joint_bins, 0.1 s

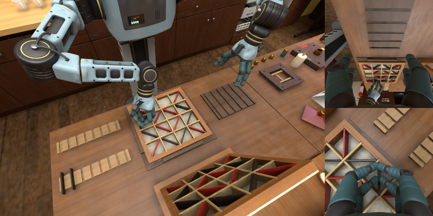R joints 87 37 -109 116 -123 89 41, 443 -166 48, 31 -31 -90, -71 -70 0, 0, tips 19 -6 127, 19 3 125, -19 8 130, -19 -8 130. L joints 105 67 -105 109 -71 76 39, 448 232 172, 0 -30 -95, 100 0 0, 112, tips 19 66 131, 19 -66 131, -19 -66 131, -19 66 131. Torso joints 679. Base. Camera 767 -214 622, -51 22 -83, 42 91 -1

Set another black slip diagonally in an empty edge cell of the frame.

127 128 128 126 128 126 127 0 128 123 131 128 135 133 128 135 134 128 121 134 128 128 128 128 128 128 128 255 128 128 128 128 128 128 128 128 128 128 128 128 128 128 128 128
